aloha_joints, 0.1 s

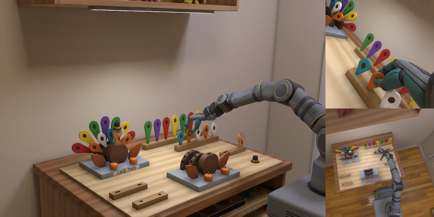R joints 21 59 22 58 25 24 -48, 722 -16 962, 21 18 -96, 94 24 24, 0, tips 14 39 103, 18 54 107, 4 49 106. Torso joints 580. Base. Camera -438 1145 1464, 74 -63 -23, -65 -76 2
[0.363, 1.032, 0.390, 1.004, 0.430, 0.417, -0.838, 0.00, 0.014, 0.039, 0.103, 0.018, 0.054, 0.107, 0.004, 0.049, 0.106, 0.580, 0.000, 0.000, 0.000]

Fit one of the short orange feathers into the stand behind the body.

[0.357, 1.009, 0.379, 1.002, 0.427, 0.436, -0.818, 0.00, 0.015, 0.053, 0.096, 0.017, 0.046, 0.105, 0.004, 0.041, 0.103, 0.581, 0.000, 0.000, 0.000]
